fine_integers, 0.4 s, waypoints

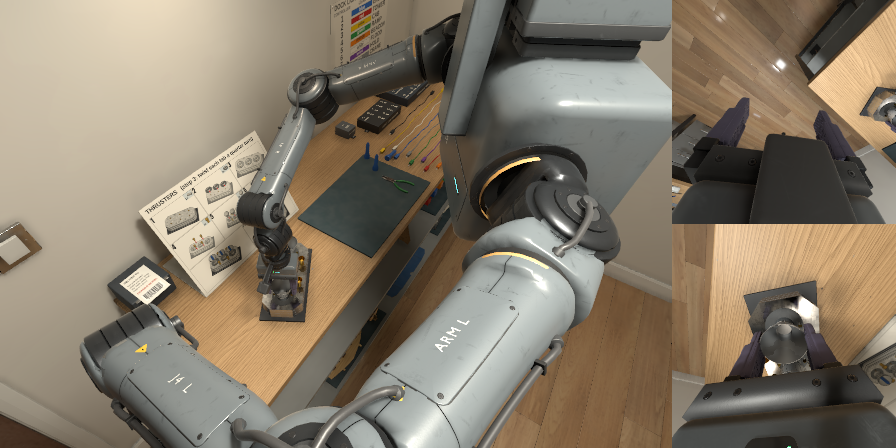R 427 -16 87, 0 0 -100, 100 3 0, 54. L 481 374 269, 0 0 -100, 0 -100 0, 94. Base. Camera 249 529 951, 5 -67 -74, -100 -7 0
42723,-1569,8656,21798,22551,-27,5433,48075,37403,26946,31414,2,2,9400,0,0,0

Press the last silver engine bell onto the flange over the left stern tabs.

42447,-1782,7510,21787,22531,99,4434,48030,37465,26914,31410,1,0,9400,17,16,1
